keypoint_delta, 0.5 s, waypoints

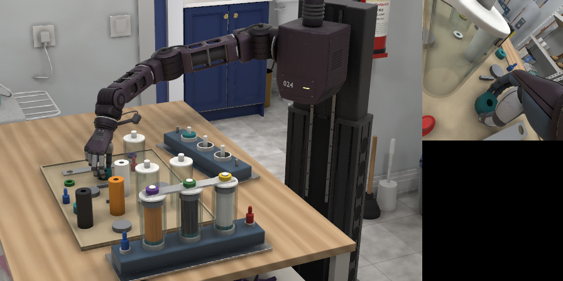R -287 819 1753, 0 100 0, -30 0 -96, 36, tips 12 11 105, 20 60 106, 5 60 106, -8 34 55, -18 32 50. Base. Camera 847, 0 38 92, 100 -1 0

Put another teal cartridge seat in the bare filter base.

R500500500495500483505500517t501514498i499495499m500493498r500500496l501500497 B500500500
